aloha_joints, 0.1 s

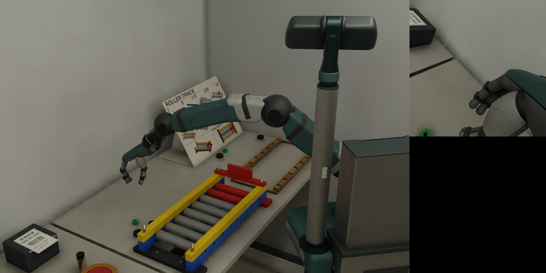R joints -68 42 65 36 9, 311 677 153, -9 4 -100, 49 87 -1, 30, tips 15 24 124, 24 69 125, 7 69 125. Torso joints 499. Base. Camera -1144 621 955, 90 -12 -41, -14 -99 -2
[-1.187, 0.737, 1.136, 0.621, 0.164, 0.31, 0.015, 0.024, 0.124, 0.024, 0.069, 0.125, 0.007, 0.069, 0.125, 0.499, 0.000, 0.000, 0.000]

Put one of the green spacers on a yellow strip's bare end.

[-1.186, 0.734, 1.141, 0.618, 0.164, 0.32, 0.015, 0.024, 0.124, 0.024, 0.069, 0.125, 0.007, 0.069, 0.125, 0.499, 0.016, 0.000, 0.025]
